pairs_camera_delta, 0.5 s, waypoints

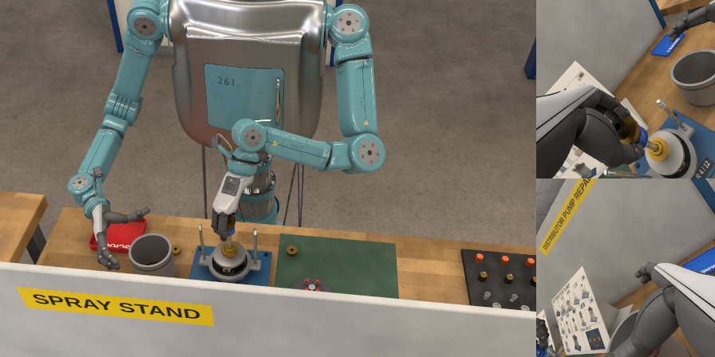R -309 138 1320, 96 24 -14, -27 68 -68, 96, tips 15 -36 106, 21 130 107, 4 130 108. L -94 107 1300, -1 70 71, 36 -66 66, 29, tips 15 -24 124, 24 -68 125, 7 -68 125. Base. Camera 1190, 1 -70 -71

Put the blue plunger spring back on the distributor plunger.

R: position x=-1 y=+0 z=-1 rotation rx=+0.4 ry=-0.1 rz=+0.2 thumb thumb_x=+0 thumb_y=-1 thumb_z=+0 index index_x=+1 index_y=+0 index_z=+1 middle middle_x=+0 middle_y=+0 middle_z=+0 | L: position x=+4 y=+14 z=+14 rotation rx=+0.1 ry=+0.4 rz=+0.0 grip=-14 thumb thumb_x=+3 thumb_y=-22 thumb_z=-6 index index_x=-2 index_y=+12 index_z=-3 middle middle_x=+0 middle_y=+10 middle_z=-4 | base forward=+0 left=+0 turn_left=+0.0
